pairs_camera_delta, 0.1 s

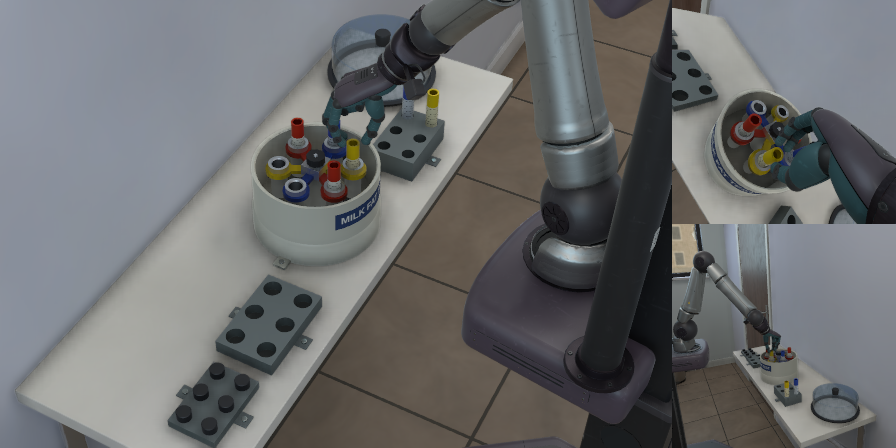R 31 -142 1809, -2 71 70, -100 -4 2, 23, tips 15 29 124, 24 67 125, 6 66 125, -10 43 57, -22 41 51. Base. Camera 1365, 0 -71 -71

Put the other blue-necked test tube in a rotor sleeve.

position x=+8 y=-40 z=-16 rotation rx=+0.0 ry=+0.1 rz=+0.0 grip=+6 thumb thumb_x=-1 thumb_y=-4 thumb_z=+0 index index_x=+0 index_y=+1 index_z=+0 middle middle_x=-1 middle_y=+4 middle_z=+0 ring ring_x=+0 ring_y=-3 ring_z=+5 little little_x=+1 little_y=-2 little_z=+6 | base forward=+0 left=+0 turn_left=+0.0
